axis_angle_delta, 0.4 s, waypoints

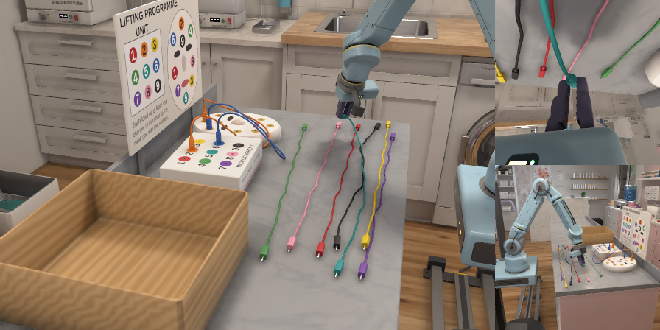R 482 -158 78, 22 -30 -93, 82 58 0, 11. Base. Camera 342 1142 554, 26 -86 -44, -96 -29 0

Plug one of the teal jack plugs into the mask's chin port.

position: 7.1 0.1 7.6; rotation: 0.80 0.47 -0.38 25.7; gripper: 0.0
base: 0.0 0.0 0.0
